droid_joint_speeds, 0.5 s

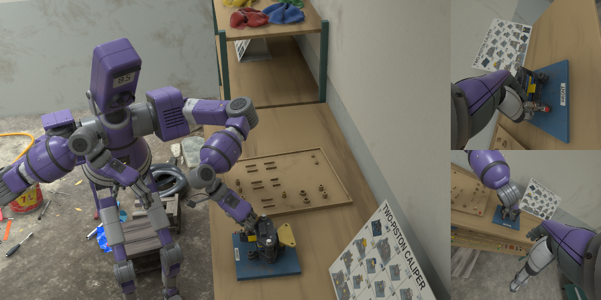R joints 130 42 -65 111 -88 81 -156, 481 -54 1089, 0 1 -100, 67 74 1, 96, tips 15 -12 123, 21 106 124, 4 106 125, -13 107 122. L joints -42 137 67 104 55 -92 78, 575 264 915, -11 39 -91, -93 -38 -5, 12, tips 15 -28 124, 15 -66 125, 6 -43 74, -10 -40 66. Torso joints 344. Base. Camera 1690 -211 2014, -78 30 -55, 40 91 -7

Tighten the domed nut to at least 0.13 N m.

[0.00, 0.00, 0.00, 0.00, 0.00, 0.00, 0.00, 0.00, 0.000, 0.000, 0.000, 0.000, 0.000, 0.000, 0.000, 0.000, 0.000, 0.000, 0.000, 0.000, 0.02, -0.05, -0.02, 0.06, -0.04, 0.08, -0.09, 0.94, -0.002, -0.002, 0.000, 0.001, 0.011, 0.000, 0.000, 0.000, 0.000, 0.000, 0.000, 0.000, 0.000, 0.000, 0.000, 0.000]
